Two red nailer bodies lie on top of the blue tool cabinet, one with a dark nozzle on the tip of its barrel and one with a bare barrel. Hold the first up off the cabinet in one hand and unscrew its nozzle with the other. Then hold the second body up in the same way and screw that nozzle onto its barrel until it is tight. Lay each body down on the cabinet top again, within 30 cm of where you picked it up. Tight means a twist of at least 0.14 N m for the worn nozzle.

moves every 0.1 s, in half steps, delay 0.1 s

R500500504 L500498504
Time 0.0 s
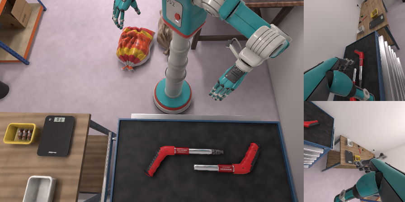C570 R479602356500600500427500432063t510492581i514569582m503570583r492570580l481569568e460576410 L548622305500600500573500568063t510508581i514431582m503430583r492430580l481431568e593619344

L501498502
L503500496499494503500
L506504486498486505500
L512508474500478509500e491514496
L516514465502468513500e489522496
L518520455501460515500e487526496
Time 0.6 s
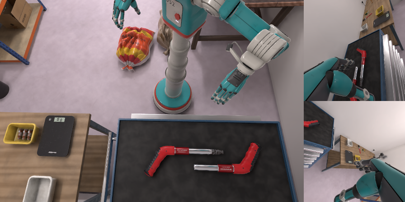C570 R479602356500600500427500432063t510492581i514569582m503570583r492570580l481569568e460576410 L550623301496600500567502574063t510508581i514431582m503430583r492430580l481431568e593620344

L521528447502456517500e481528494
L520534441503452519500e475532490
L516544438504448518500e467536487
L509552437505446515500e460536482
L497556436504448512500e451532478
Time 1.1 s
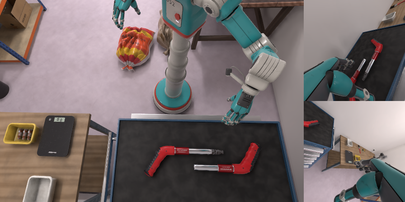C570 R479602356500600500427500432063t510492581i514569582m503570583r492570580l481569568e460576410 L554632286481598499531507595063t510508581i514431582m503430583r492430580l481431568e587629342

L485558438502450508500e443528475
L469554442500454504500e432524471
L453544445497460499500e426514468
L438526448491466496500e420504466
L429510453488476490500e419492467
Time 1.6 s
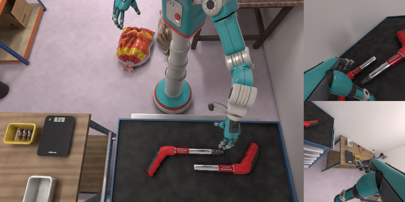C570 R479602356500600500427500432063t510492581i514569582m503570583r492570580l481569568e460576410 L546647267478597490485506599063t510508581i514431582m503430583r492430580l481431568e568636334

L425500466495492489500e419480467
L423494480506506490500e420470470
L424490491513516491500
L428482498513520491500
L435472504510520488500
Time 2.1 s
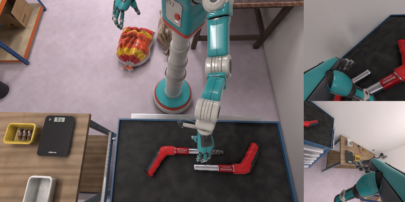C570 R479602356500600500427500432063t510492581i514569582m503570583r492570580l481569568e460576410 L528647260486599491484506598063t510508581i514431582m503430583r492430580l481431568e552630328

L445466507507520487500
L455462509505518488500
L462464510504514489500
L471468510502512490500
L480472510501508493500
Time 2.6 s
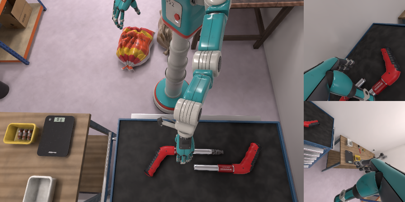C570 R479602356500600500427500432063t510492581i514569582m503570583r492570580l481569568e460576410 L514638260497600500501500600063t510508581i514431582m503430583r492430580l481431568e538617325

L489480510500506496500
L496490509
hold
hold
hold
hold
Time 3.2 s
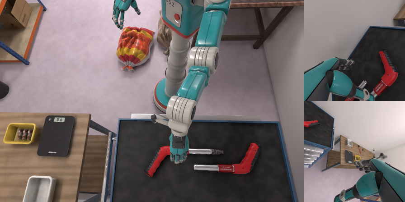C570 R479602356500600500427500432063t510492581i514569582m503570583r492570580l481569568e461576410 L511635261500600500505500600063t510508581i514431582m503430583r492430580l481431568e537614325

R500500504 L502500508
R500512504e497518495 L502510508e494508501
R500528504e496538491 L502526508e494526501
R499542503e495552489 L501542506e494540501
R501552502e493556490 L501552506e494548501
R502548504e494552492 L502548508e496546500
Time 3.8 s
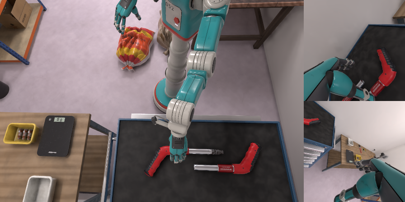C570 R479609356500600500427500432063t510492581i514569582m503570583r492570580l481569568e460582409 L511642261500600500505500600063t510508581i514431582m503430583r492430580l481431568e536620325

R500538504e497544495 L502538508e496538500
R501534506e497542495 L504534507e495534498
R501532506e497542495 L502532508e493532499
R500532504e497540495 L501532506e493532499
R499534503e498540496 L501532506e495534498
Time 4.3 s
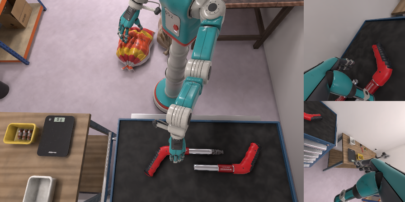C570 R479619356500600500427500432063t510492581i514569582m503570583r492570580l481569568e458594408 L511653261500600500505500600063t510508581i514431582m503430583r492430580l481431568e536632325

R502536504e499544494 L501534506e495538498
R502532504e499544494 L502530508e494538496
R502520504e500534496 L502518508e492526497
Re501516497
R501500506
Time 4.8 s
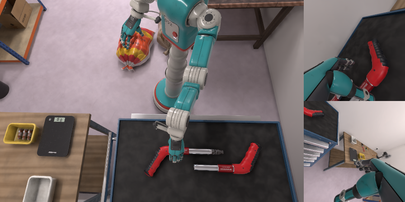C570 R479627355500600501427500432063t510492581i514569582m503570583r492570580l481569568e458604407 L511660261500600500505500600063t510508581i514431582m503430583r492430580l481431568e535642325

hold
R500500504
L503500505
L503502505t500499500i500501500m500501500r500501500l500501500
L503510505
L503522505t500495501i500503501m500503500r500503500l500502501
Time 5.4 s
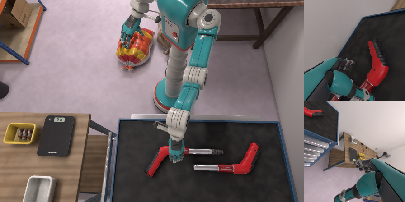C570 R479627356500600500427500432063t510492581i514569582m503570583r492570580l481569568e458604407 L511660261500600500505500600063t510507581i514431582m503431583r492430580l482432568e535643325

L502536504t500498501i500501501l500501501
L502546504i500502500m500502500r500502500l500502501
L500548504l500501501
L501544506t500497501m500501500r500502500l500501501
L503534505t500481502i500505501m500505500
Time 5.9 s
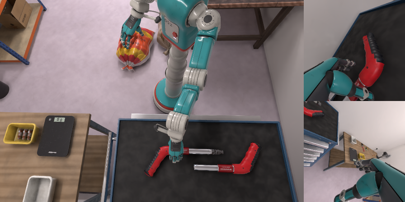C570 R479627356500600500427500432063t510492581i514569582m503570583r492570580l481569568e458604407 L511670260500600500505500600060t510505582i514436584m503433583r492433580l481434569e536647326

L503526505t500497500i500499499m500501500
L501524506t500483500i500506501m500505500
L501522506t500509498i500495498m500499500
L502516508
L502508508i500494498
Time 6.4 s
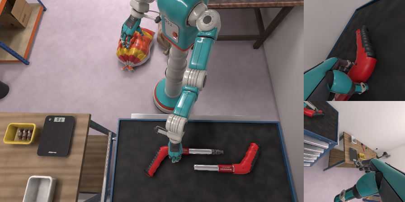C570 R479627356500600500427500432063t510492581i514569582m503570583r492570580l481569568e458604407 L512678260500600500505500600042t510491584i514441585m503438583r492435580l481435569e536650327

L501502506i500495498
Li501495498m500499500
Li501494497
Li501494496
Li501494496
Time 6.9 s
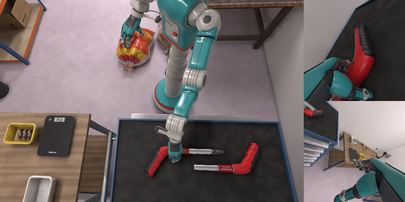C570 R479627356500600500427500432063t510492581i514569582m503570583r492570580l481569568e458604407 L512679260500600500505500600057t510503582i514436584m503436582r492435580l481435569e536650327

L503504505i500496496
L503506505i499500500
L501506506i499503502m500498501
hold
hold
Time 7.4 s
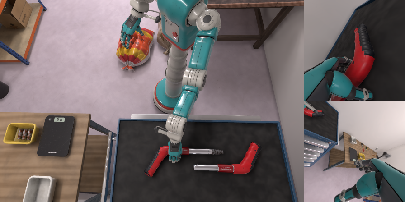C570 R479627356500600500427500432063t510492581i514569582m503570583r492570580l481569568e458604407 L512679260500600499505501600059t510503582i514433581m503436582r492435580l481435569e536650327

Lm500498502
L503504505
L503498505
L502496504t500495500i500507500m500505500r500505500l500504502
Lm500504499
Lt500495500i500506500m500504499r500505500l500504502
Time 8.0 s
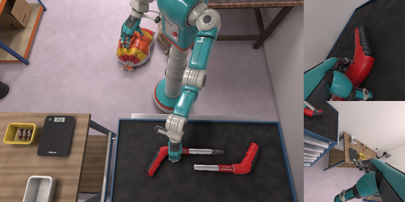C570 R479627356500600501427500432063t510492581i514569582m503570583r492570580l481569568e458604407 L511679260500600500505500600055t510502582i513437582m502436583r492436580l481436570e536650327

Lt500495500i500506500m500505500r500505500l500505501
Lt500495500i500506500m500505500r500505500l500505501
Lt500495500i500506500m500505500r500505500l500506500
Lt500495500i500505500m500505500r500505500l500505500
Lt500496500i500505500m500505500r500505500l500505500
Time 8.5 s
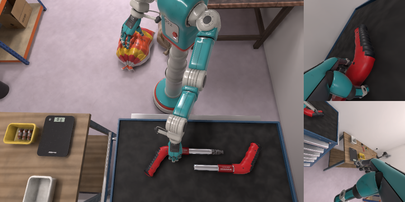C570 R479627356500600500427500432063t510492581i514569582m503570583r492570580l481569568e458604407 L511679260500600500505500600038t510493582i513447582m502443582r492444580l482444572e536650327

Lt500496500i500504500m500505500r500505500l500505500
Lt500496500i500504500m500505500r500505500l500505500
Lt500496500i500499500m500505500r500505500l500505500
Lt500498500m500505500r500505500l500505500
Lt500501500m500505500r500505500l500505500
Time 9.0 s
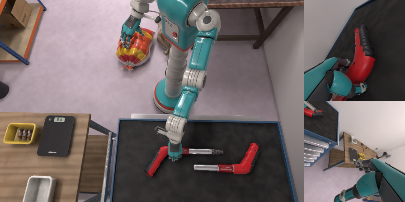C570 R479627356500600500427500432063t510492581i514569582m503570583r492570580l481569568e458604407 L511679260500600500505500600027t510488582i513452583m502451582r492452580l481452572e536650327

Lt500494499i500503500m500501500r500503500l501501500
Lt502475492i500512497m500504498r500503499l501502500
Lt505461480i500520493m500508496r500505499
Lt506460476i500521492m501511496r500506498l500503499
Lt504469480i499521491m501510496r500506498l500507499
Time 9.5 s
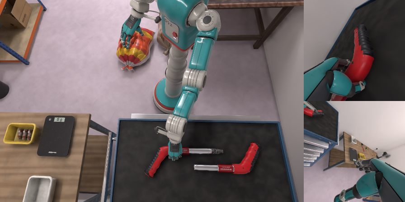C570 R479627356500600500427500432063t510492581i514569582m503570583r492570580l481569568e458604407 L511679260500600500505500600013t511479580i514456581m502456581r492457580l482453572e536650327

L502492508t503471482i499521491m501509497
L502482508i498521491m500508497l500508499
L504468507l501509499
L504452507m500504498l502508498
L501440506i500515494m500501500r501502500l502508498
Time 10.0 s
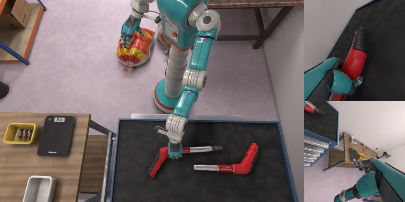C570 R479627356500600501427500432063t510492581i514569582m503570583r492570580l481569568e458604407 L512676260500600500505500600003t512475579i513461580m503464579r492462578l481456572e536650326

L501434506
L502440508
L502456508r500502500l501507499
L501472506
L503486505
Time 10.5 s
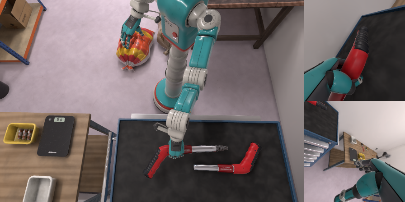C570 R479627356500600500427500432063t510492581i514569582m503570583r492570580l481569568e458604407 L511662260500600500505500600003t512475579i515461580m503463580r493463579l482457572e535643325

Lt501473482r500499500l501508498
L502496508
hold
Lt501473483i498514495r500502499
hold
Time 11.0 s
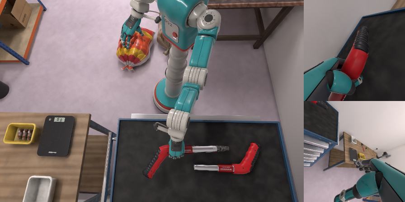C570 R479627356500600500427500432063t510492581i514569582m503570583r492570580l481569568e458604407 L512661260500600500505500600003t512475579i515461580m503463580r492463579l483457572e535642325

R500500504t500501500i500499500r500499500 L502496508500498500500
R495504507500506491500m500499500 L497484513506496508500t501474484i502516494m500503498r500501500l503506498
R487510511502512481500t500502501i500499501m500499500r500499500l500499501e489504514 L495468521513494518500
R477518516505518470500t500501500m500498500r500499500e480512523 L488448530522490531500
R470522520505522462500i500498501m500498500r500498500l500498501 L484434539531484545500t500474484m500502499r500498501l503505499
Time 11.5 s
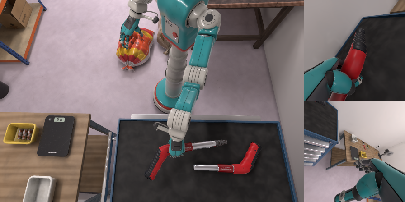C570 R478628356506600501424506435063t510494582i514569582m503569583r492569580l481568568e457605409 L511658262493600505503495600003t512475579i511460580m503464579r492464579l481458572e535640324

R468526521505526457500t500501500m500498500 L482436545537482551500
R469528522505526457500t500502501i500499500m500498500r500498500l500498501 L480444546538484553500
R470526521506524459500t500507501 L480452546538484553500
R472524521504524460500t500502500i500498499m500498500r500498500 L480460546537482551500
R470526521504524460500t500509501i500497501m500498500 L480466546538482550500t501475485m500503498
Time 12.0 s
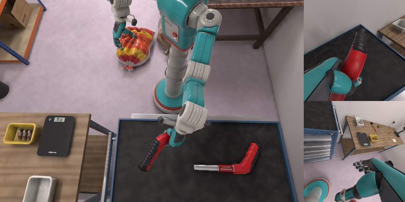C570 R470635361546589500420541456057t510499583i514565583m503566583r492566580l481565569e449614418 L504642273445577533498460592003t510475579i511460580m503464579r492462579l481457572e534634324

R469528522506526459500t500499500i500499500m500498500r500498500 L479470547539484552500
R469528522507526456500t500506500i500497500m500498500l500499501 L477476547538484553500
R470528521505526457500t500497499i500500499r500498500 L479482547538482553500
R474524520504522464500t500509500i500499500m500497500r500499500 L479488547539482552500e479550520
R481518516504516473500t500496499i500505498m500499500 L478492545539484552500e482558527
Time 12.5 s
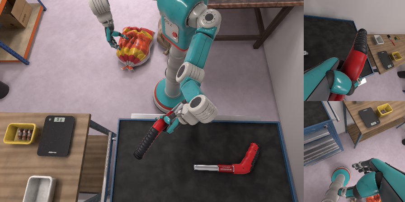C570 R463642366575565490434572476050t510502583i514560584m503563583r492564580l481564570e445623426 L497635284413529540511432573003t509475579i511460580m502464578r492462579l482457572e528644328

R491510509502510486500i500504498 L476498546537484551500e479562533
Ri500505498m500501500 L476502546537482551500t503476486r500501500l501506498e477566543
R502498504500500500500i500503498 L474506547538482553500e481570552
R502498504t500499500i500503498 L474510547538484553500e485570559
Ri500503498 L473516549538484553500r500498500l500505499e488570571
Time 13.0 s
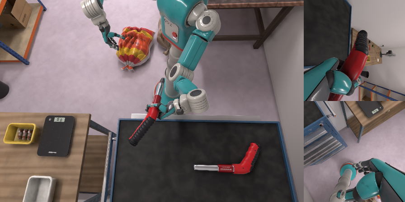C570 R461643367580558486440578481053t510499582i513561584m503563583r492563580l482564570e445625427 L490634293406479528534422553002t508475579i511460580m502465578r492463580l482459571e524658336

L472522547539484552500e491566580
L472530547539484552500e495560592
L474536547536484549500t505476487i502517493m501503499r500503499l500504499e497550597
L479534538530486541500e501534582
L487526527521490530500e503520559
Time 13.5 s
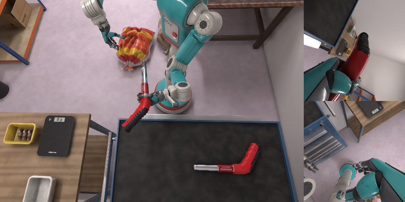C570 R461643367580558486440578481054t510499582i513562584m503563583r492563580l482564570e445625427 L484640305426433499563430534002t507474579i512460580m503466578r492462579l481461571e522675359

L494512514513494516500t505476486i500514495r500499500e501508529
hold
hold
Li496512496r500501500l498503500
hold
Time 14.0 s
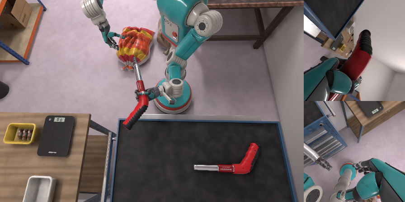C570 R461643367580558486440578481054t510499582i513562584m503563583r492563580l482564570e445625427 L482643308436424488571436530001t509474579i518461580m504467578r492463579l482460571e523678367

hold
R504498504 Li499516493m500502498r500499500l500502500
L504496503
hold
Lt505476486i498513495r500501500l502503499
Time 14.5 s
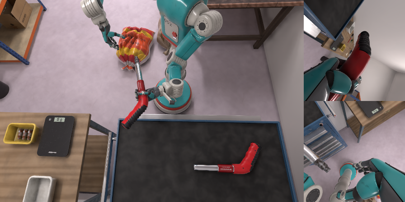C570 R461643367580558486440578481054t510499582i513562584m503563583r492563580l482564570e445625427 L482643308436424488570436530000t509474579i515461580m504467577r492463579l480460571e523678367

hold
hold
L503496501504500503500t505477487i499514495r500499500l501505499
L503496501506498504500e504502498
L502496499508494503500i500515494l502503499
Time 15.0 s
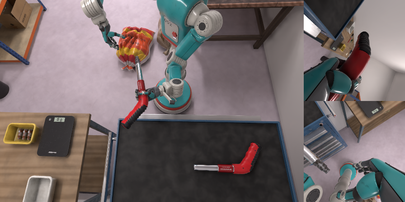C570 R461643367580558486440578481054t510499582i513562584m503563583r492563580l482564570e445625427 L482643308437424487571436529001t510474579i513460580m504467577r492464579l481462571e523678368

L501496497510492502500i501516493r500501500l502500500e501502502
L501494497511492504500i501516494m499498503r500502500l501499500
R504500500t500501500i501501498m500499500r500499500l500499500 L503494496512492505500i500515495m499499502l501501500e500500504
R512502492505494497500 L501494497513492504500i500514495r500498501l501503499
R519504479510488493500t500504500m500496500r500496500l500497501 L501496497513492503500r500495501e499500503
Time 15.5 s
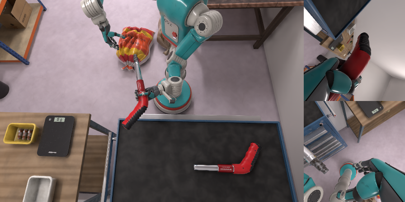C570 R461643367580558487440578481053t510499582i514562584m503562583r492563580l482562571e445625426 L482642307440424476571435528001t511474579i517460581m503466579r492465579l482461571e523678369

R526508462514482488500i500497499 L501496497511494504500t503476486i495512496
R535510449519476484500t500511500i500495501m500497500r500496500l500499500 L504496498506496504500r500501500e504502498
R541512444522474482500t500503500i500498500m500499500r500498500 Li496513495r500505498
R542514445522474482500i500498500m500498500 Lt504477487i499516493
R544514454521476485500 Lr499500500l500502500
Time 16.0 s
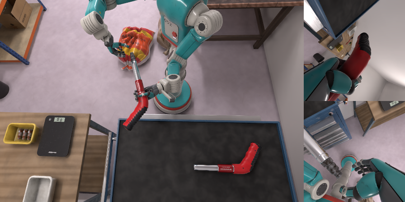C570 R468645357587549509453587483042t510507582i514558583m503559583r492558580l482557573e450625409 L482642306443424469571435527001t510474579i515459581m503466579r492463579l482462570e524679370

R545514464518478487500t500501500m500499500r500498500l499501500e559494426
R544512485509486491500t500500501i500499500m500499500l499502499
R539512503503494496500t500502500i500499500l500500499 Li502516494r500498501l500499500
R530510512t499500500i500498500m500499500l500501499
R520506513t500500499i500499500m500499500l500501500
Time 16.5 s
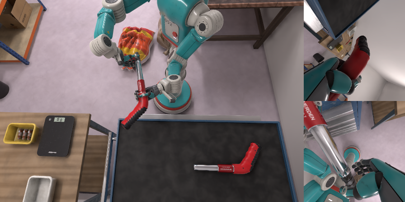C570 R478649349588538529464593488041t510506582i514557583m503557583r492557580l482557573e459625395 L482642306443424469571435527000t510473578i512460580m503466579r491463579l482463570e524679370

Rt500499500 L499496503i499514495l499503500
hold
Rl499502499
Ll500501500
hold
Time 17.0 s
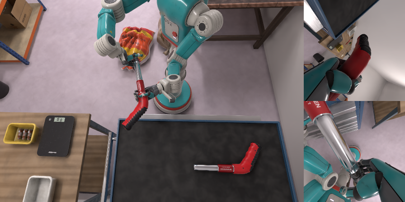C570 R481650350588537529464593488041t510506582i514556583m503556583r492556580l482558572e458626396 L482642306443424469571435527000t511473579i514460580m503466579r492462580l481463571e524679370

Rl500501499
hold
L500498504
hold
Rl499502499
hold
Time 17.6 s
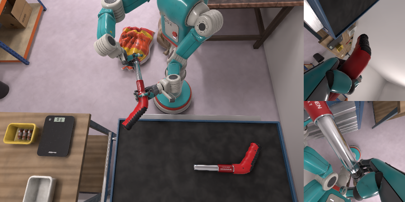C570 R481650350588537528464593488041t510506582i514556583m503556583r492556580l482556573e458626396 L482642306443424469571435527000t511473579i514460580m503466579r492462580l482462571e524679370

hold
Rt503502500i500502500l500499500
Rt520513499i501511499m500507501r500503500l500502499
Rt534528491i502525493m500523499r499510499l498509497
Rt532542479i503530487m500536491r498525495l494518492
Rt513547471i502524485m500532487r497530489l492522487
Rt493540473i502514488m500519489r498524488l494517487 L501496502502500499500
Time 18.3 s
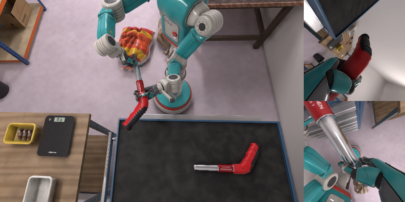C570 R481650350588537529465593488040t548535571i516584574m503586579r491575578l479566569e458626396 L482642306443424469571435528000t510473579i515461580m503466579r492462580l482459571e524679370

R500500504m500508493l496510490 Ll501507499
Rt489521487i500499501m500502498l498501499 Li498512496l500505499
Rt491513494i499473514m500488508r500496503
Rt486508499i497442506m500450511r502463513l500485511 L503494505i499513495m500501499l499507499
Rt480501503i497438479m501431486r504436495l506458510 Li501515494l498506500
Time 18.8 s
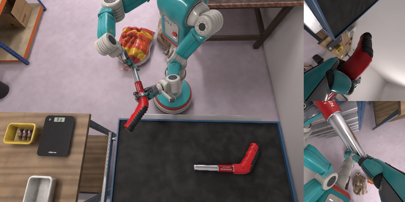C570 R481649351588538530465592486019t548546565i516569577m502580581r489582575l476577561e457626397 L482642306443424469570435529000t508473578i512460580m503466579r492462580l482456571e524679370

Rt475497503i498459468m501446463r504442469l510446487
Rt478503499i499484472m501478463r502470462l507462468 Ll499505499
Rt486505495i500496484m500498481r501494476l505486471 Li501514495l500506499
Rt494502497i500500492m500501493r501501490l501501484
Rt497501498i499501494r500502493l500501492 Lm501501499l501504500
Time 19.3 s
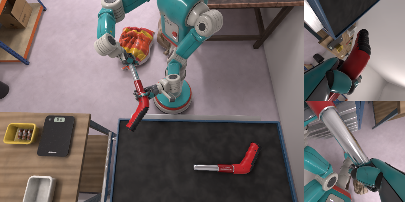C570 R481650350588538529464593487000t523543568i514526546m504525545r493523544l485524540e458626396 L482642306443425468570435528000t510473578i512461580m503466578r492462580l480461571e524678370

R500502504499502507500t498500498m500502495r500502493l500502494 Lm500499501l501502500
R500506504496502522500t500500498i500502494r500502493l501503495
R497508504491500531500m500503496r500503493l501503496
R497508504490500534500i500503495m500504496
R497508504491500536500t499501499i500504495
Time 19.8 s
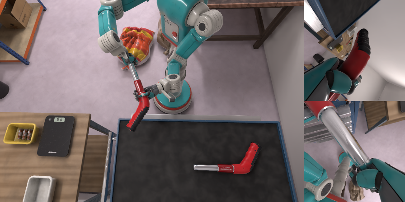C570 R480652350579556525447583482000t522542566i513524543m504524543r494522540l485523535e456623398 L482642306443425468571435528000t511473578i511461580m503466579r492462580l480460571e524678370

R495508503491500536500m500505497r500505495
R494508501489500537500i501505495m500506497r500505495 Lt502478488l502504499
R495508503489502537500t500501499r499506496l501504497
R495506503489502537500t500502500i501506495m500507498r499506495
R494506501489502537500t500501500
